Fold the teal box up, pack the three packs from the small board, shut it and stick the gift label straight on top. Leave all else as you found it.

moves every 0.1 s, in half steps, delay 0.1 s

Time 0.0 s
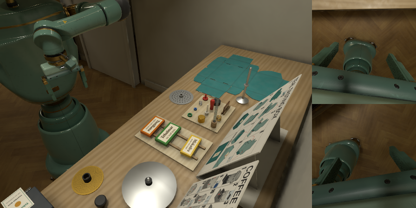C539 R315618376499600500421499439110e254530394 L414609409500600500420500440110e462551463

hold
B501502501
B503506504
R502498501 L501500503 B505512508
B508519512
B511526516
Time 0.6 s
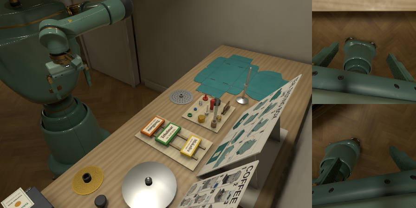C539 R321618376499600500422499437110e258530393 L419609411500600500421500438110e465551465

B514531520
B516536524
B517541527
B519546529
B521550532
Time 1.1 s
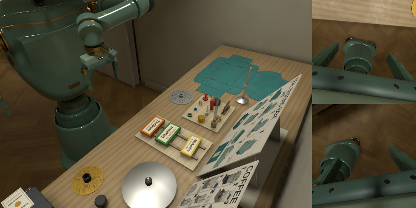C539 R348618380499600500427499432110e285530392 L444609422500600500426500432110e486551481

L502500501 B522554534
B523556535
B524558537
B525559538
B525560538
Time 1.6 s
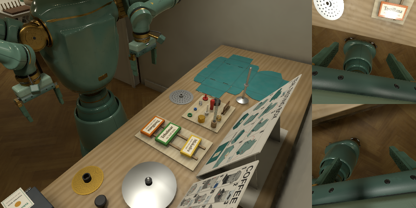C539 R399618394499600499438499422110e330530395 L487609449500600500437500422110e518551510

B525560538
B524559538
B523557536
B523555535
B522552533
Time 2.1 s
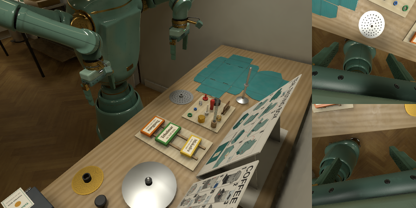C539 R442617412499600499449499414110e378530406 L523609479500600500448500415110e547551546

B521549531
B519545529
B517540525
B514534522
B512529519
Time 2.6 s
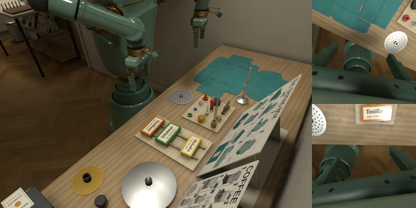C539 R478617432499600499459499409110e415530419 L550609508500600500458500409110e567551578

B510523515
B507516510
B505510506
hold
R498500499
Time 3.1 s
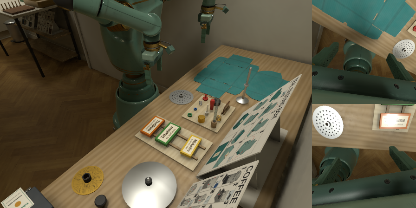C539 R493617443499600499464499407110e431530426 L561609522500600500463500407110e574551593

hold
hold
hold
hold
hold
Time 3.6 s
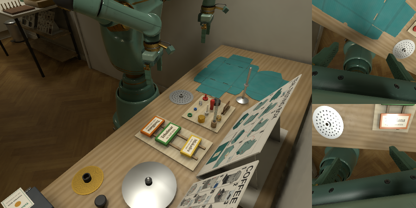C539 R493618443499600499464499407110e431530426 L561609522500600500463500407110e574551593

hold
R500500500501502498500
R500500500503506497500e490512497
R503500499506510495500e483522493
R503502499506514495500e480532491
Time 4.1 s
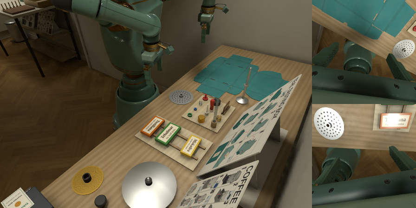C539 R493618442501600501461501408110e430531426 L561609522500600500463500407110e574551593

R506504500508516494500e478540489
R510506503513518493500e477548486
R513508506513520492500e478556485
R517510512515520492500e485564483
R524510516517518493500e491572481
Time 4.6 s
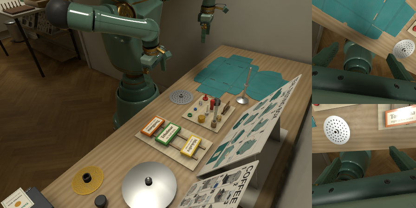C539 R496619443509599511446514417110e424543423 L561609522500600500463500407110e574551593

R531510522519516493500e502576480
R536510530520512496500e515574478
R541508536520508498500e533572477
R546504540517504499500e547564479
R549500545513502500500e560558477
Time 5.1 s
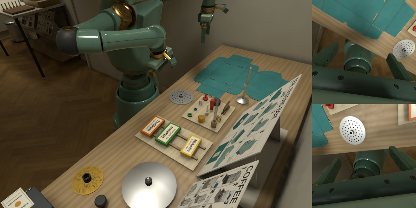C539 R506622451515595527438531428110e427563417 L561609522500600500463500407110e574551593

R546498546510498503500e571544481
R547492544505496504500e576526484
R546488542498494506500e586512487
R540488538494492506500e585498491
R536486532489492507500e585484498
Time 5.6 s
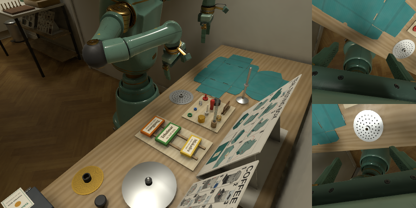C539 R519621462510594532438531428110e447573412 L561609522500600500463500407110e574551593

R531484522485494508500e579472502
R526482517481496507500e572462506
R522482509480498504500e560460509
R518482502478498503500e555456513
R516482497480500504500e546454515
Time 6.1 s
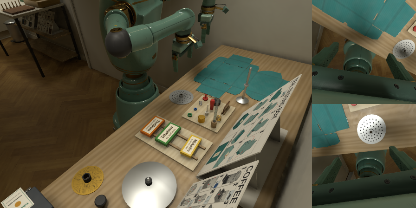C539 R527617467503599517440515422110e468565413 L561609522500600500463500407110e574551593

R514484496480502502500e536458513
R510486495482500503500e528466511
R506488494487500502500e520472510
R504492495491502501500e512478508
R501494498
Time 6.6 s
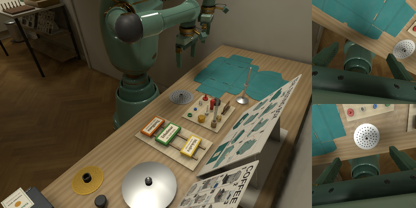C539 R530613466500600502439502421110e477555416 L561609522500600500463500407110e574551593

R500498500498500499500
R500498500
hold
hold
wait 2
R500506500 L500506500
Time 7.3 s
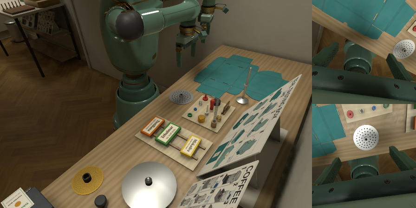C539 R530613465500600500439500421110e478553417 L561609522500600500463500407110e574551593

R500518500e506530495 L500518500e501498498
R500532500e509548492 L500532500e504500495
R500546500502500501500e510558488 L503546499e508514494
R502554501e512564489 L503554499499500502500e511526493
R500546500e512558489 L500546500e512526495
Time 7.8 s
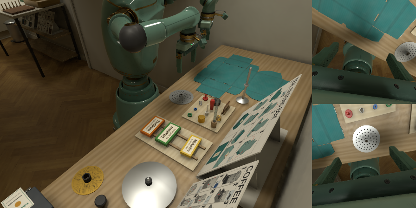C539 R530622465499600501439500421110e479562415 L562618521500600500463500407110e575552592

R497540501e511552491 L497538501e512526495
R499542502e513554492 L497540501e513528493
R500542500e513554492 L500542500e513530493
R500542500e511554491 L500542500e513530492
R497538501e511552491 L497538501e511526493
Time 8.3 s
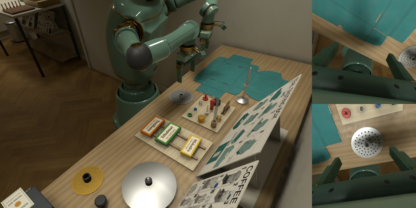C539 R530634465500600500439500421110e482578412 L562630521499600500463499407110e579560590

R497536501e511552491 L497536501e509522492
R497532501e511548491 L497530501e506518494
R497520501e511540493 L497518501e504510495
Re506522495 L496504501501500498500e499498497
R497498501 Le497494497
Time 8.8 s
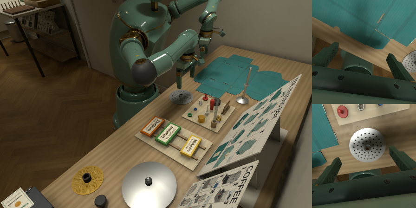C539 R530642465500600500439500421110e485592410 L561638522500600500463500407110e581566589

L497498501
hold
hold
R528498517 L543500511500504500476
R556496537 L584500520497508501500
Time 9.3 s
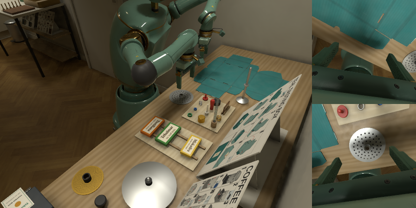C539 R531642466500600500439500421110e485592409 L562638522500600500462500407109e580565589

R570496545498500499500 L603504526497510501500
R568496543 L599504525500510500500
R564496541 L596502522500508500500
R564500543 L598504523500508500500
R566502542 L600506523500510500500
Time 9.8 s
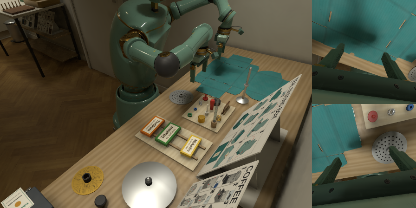C539 R549641477499600499439499421110e506591418 L589638528498600498455498411086e585573599

R566502542 L600508521499510497500
R566504542 L598510521499508497500
R567506540 L598512521498508499500
R567510540 L598514521498510499500
R565516540 L597518518501510498500
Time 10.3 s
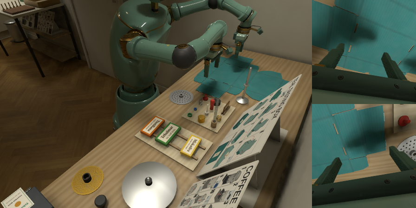C539 R568642489499600499439499421110e523590431 L617641534497600497447496415086e587582601

R564524537 L596526516501508498500
R561532532 L593534513499508497500
R552544527 L582550507499510497500
R538552518 L565558502498508499500
R521536507 L534540498501504498500
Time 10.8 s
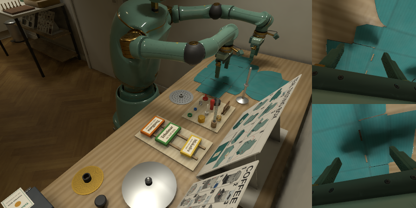C539 R584650497499600499438499421110e534594446 L640650537496600497440495420086e588594587

L511512497501502496500
R497498501 L501496498
hold
hold
R494510494 L497508495
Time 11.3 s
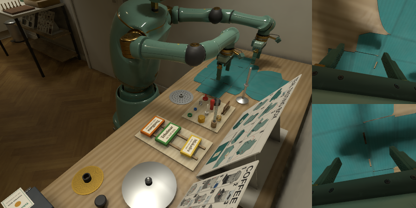C539 R586655498500600500439500421110e535597448 L645655537497600497438496421086e587598580

R488520490 L493518489
R488526490e492524485 L491524489
R488526492 L491524489
R488526492 L492522491500502500500
R488524492 L492520491
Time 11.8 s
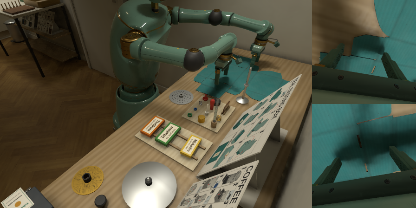C539 R584661496500600500439500421110e534601445 L643661535497600497438496421086e587601579

R490526493 L494522492
R493526496 L495524494
R496516499 L497514497
R496512499500500500500
hold
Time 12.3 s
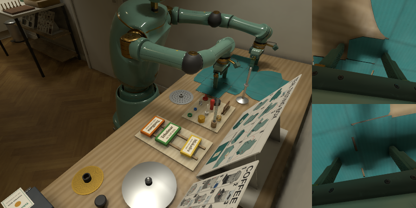C539 R582665494501600499438500421110e533604444 L643664533498600497438496422086e586603578

hold
L498506499499500502497
L498502499
hold
L498502499499500502497
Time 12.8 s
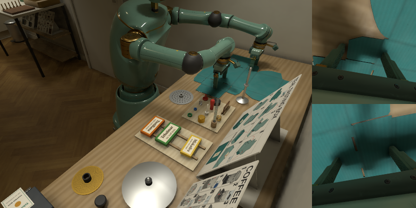C539 R582665494501600499439500421110e533604443 L643664533498600497438496422083e586603578

hold
L498502499499500502497
hold
L498502499500500500497
hold
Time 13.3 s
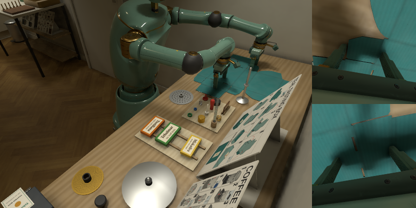C539 R582665494501600499439500421110e533604443 L643664533497600497438496422074e586603578

L500502500499500502497
hold
L498502499500500500497
hold
hold
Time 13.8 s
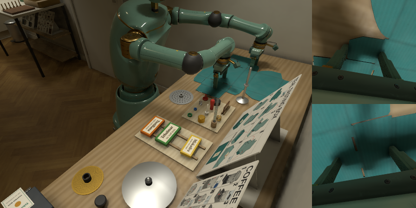C539 R582665494501600499439500421110e533604443 L643664533497600496438496422069e587603578

L499502497500500500497
hold
L497500497
L497492495
L495484494
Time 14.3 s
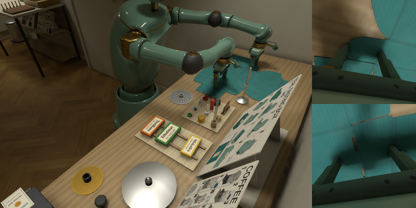C539 R582665494501600499439500421110e533604443 L643664534498600496438496422067e587603579

L494472492499500502497
L493468489
L488464484499500502497
L486462479e497472497
L479464472e497472497
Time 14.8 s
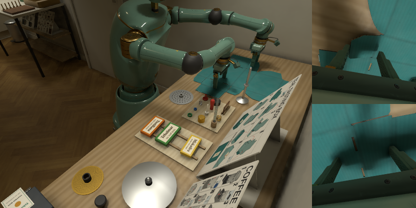C539 R582665494500600499438500421110e532604443 L642656532498600497438497422063e587600579

L475468467
L474476464
L472484464497500501497
L472492462497500501496
L470500461497502503500
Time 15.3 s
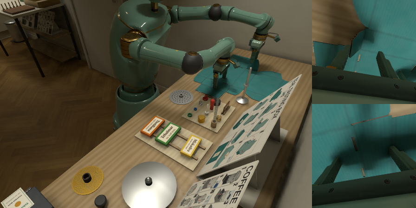C539 R582665494500600499438500421110e532604443 L636648525498600498438497421060e586593577

L469508459494502506500
L470516461489502507500
L472524464486502510500
L477530467486500512500
L481536473486500512503
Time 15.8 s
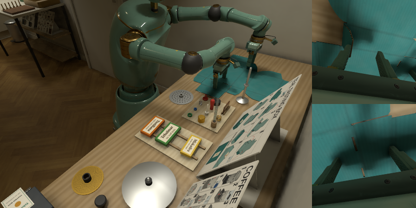C539 R582665494501600499438500421110e532604443 L627648514493599491438489422058e585594575

L482532477486500512500
L489536488489500509500
L497544497491500508500
L500538500
L500524500
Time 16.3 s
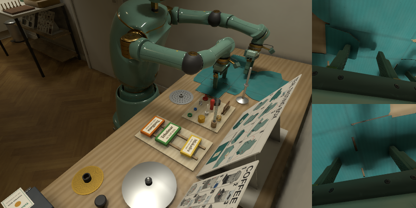C539 R582665494500600499438500421110e532604443 L624658511485597482439476424061e586601575

hold
L499504502
L503480503503500499500
L505460506506500495500
L503466503e500474500
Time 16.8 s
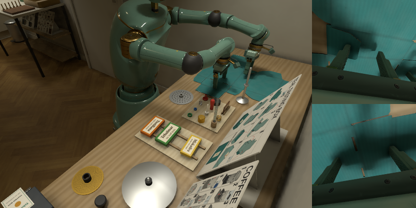C539 R582665494500600499438500421110e532604443 L625657511486598483439478424061e586602575

Le499486497
hold
hold
R499496497500498500476 L478496535506500495540
R501480490 L457494570511500491540
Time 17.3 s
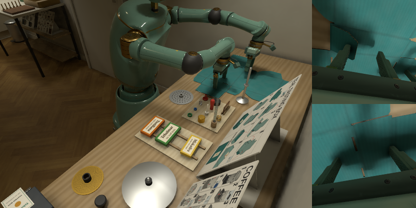C539 R582665494500600499438500421110e532604443 L625655512488598484439480423061e586598575

R523474467503500499500 L465500592512500489540
R548480440503502497500 L485514600514502490516
R563490426503502497500 L505528602516502490500
R563490428503502497500 L520532596515500492500
R540490454503502497500 L514520563510500495500
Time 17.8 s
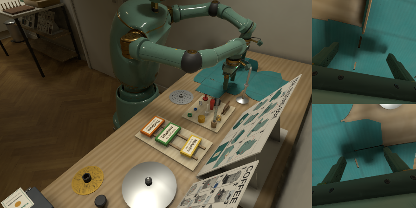C539 R591661482501600502438502422086e531601441 L620658535498600496437495422110e589594602

R513496485 L503506522
R501498498
hold
hold
hold
hold
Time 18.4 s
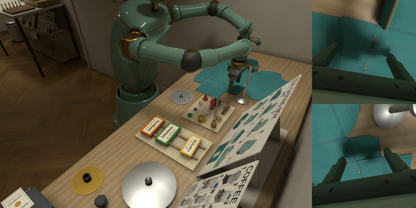C539 R596659476503600503437504422086e531600441 L622660543500600500437500422110e588595606

R499500502
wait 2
R497498501
hold
R498504499 L497504501
R497516497 L496516501
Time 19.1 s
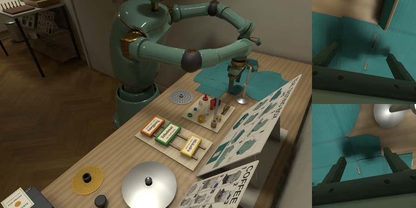C539 R596659477503600503437504422086e531600441 L622660543500600500437500422110e588595606

R497524497 L494524500
R496526499 L494526500
R496520501 L496520501
R498510499 L497516501
hold
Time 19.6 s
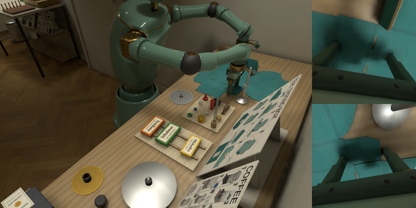C539 R595665476503600503437504422086e531603441 L621664543500600499437499422110e588597606

hold
R502502501501500498497
hold
R502500501500498500497
hold
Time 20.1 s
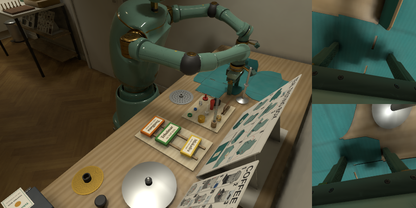C539 R595665476503600503437504422080e531603441 L621664543500600499437499422110e588597606

R502500501501500498497
hold
R500500500500500500497
hold
R502500501502500501497
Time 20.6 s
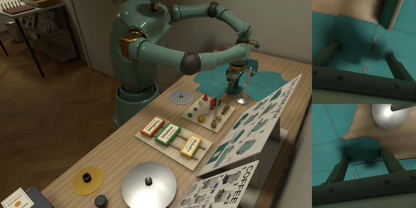C539 R595665476503600502438504422074e531603441 L621664543500600499437499422110e588597606

hold
R501500503500500500497 L497516501
Re500508500
R503500503501500498497
hold
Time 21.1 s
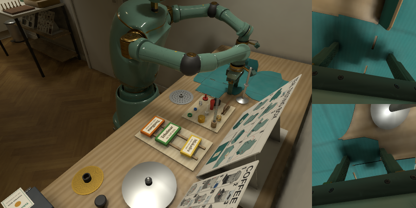C539 R595665476503600502437503422070e531604441 L621664543500600499437499422110e588597607

hold
hold
R505490506
R505480506
R506472508
R507468511
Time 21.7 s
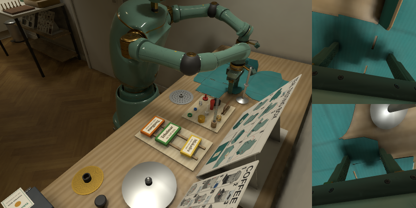C539 R595664475503600502437503422068e531603441 L621664543500600499437499422110e588597607

R510466516
R515464519502500501497
R517466524
R522470530503500499497
R525476533
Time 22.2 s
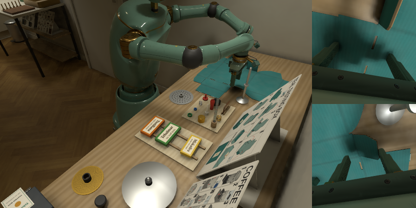C539 R598653479502600502437503422065e533597444 L621664543500600499437499422110e588597607

R526484536501500498497
R526492536
R528500536503500499500
R530506539506500495500
R530514539508500494500
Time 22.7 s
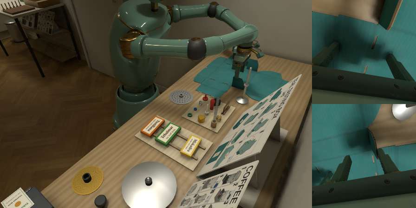C539 R604648486503600502437503422060e539593455 L621664543500600499437499422110e588597607

R528520536511500493500
R525526533514500490500
R523532528516500488500
R519534525516500488500
R512538514514500490500
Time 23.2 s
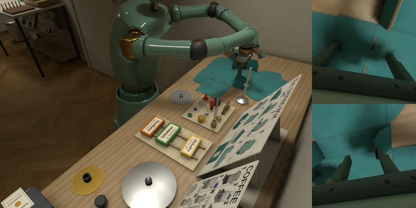C539 R612652497510599512438515423060e541599461 L621664543500600499437499422110e588597607

R505544504509500492500
R500538500
R500524500
R500512500
R501502498
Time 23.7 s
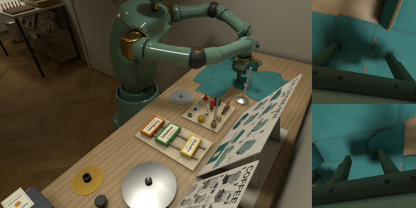C539 R613661499515597518439524424060e540606458 L621664543500600499437499422110e588597607

R499480496497500501500
R498458493494500505500
R497466497
R498488499
hold
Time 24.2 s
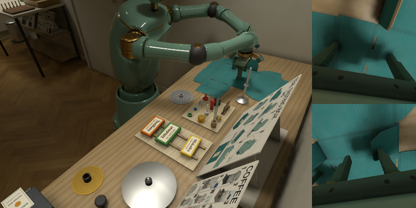C539 R612655498514598516439521423060e540602459 L621664543500600499437499422110e588597607

hold
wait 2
R502502501
R504502501
hold
R501502498
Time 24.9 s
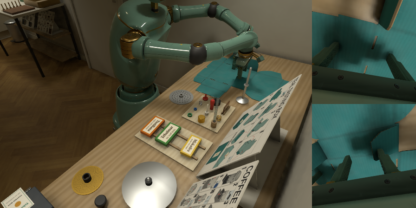C539 R613655498513598516439521423060e540602459 L621664543500600499437499422110e588597607

R501502498
hold
hold
hold
R462496521497500501526e492504479
R422492542494500505500
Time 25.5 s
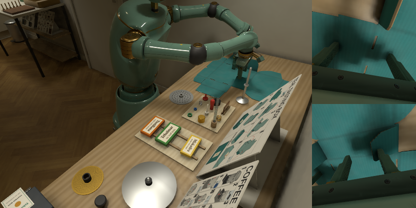C539 R613655497513598516439521423060e540602459 L621664543500600499437499422110e588597607

R406494539494500506500
R400502531494500506500
R397508520494500506500
R395510513494500506500
R395514507493500508500e481510467
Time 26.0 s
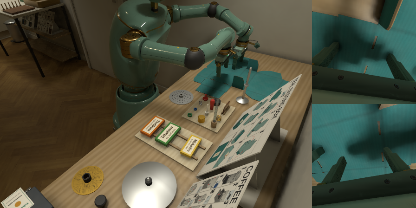C539 R585655507509599509438513422086e535601448 L621664543500600499437499422110e588597606

R395518500495500509500
R396520496495502509500
R403518494494502506500
R440512496496500505500
R480504498
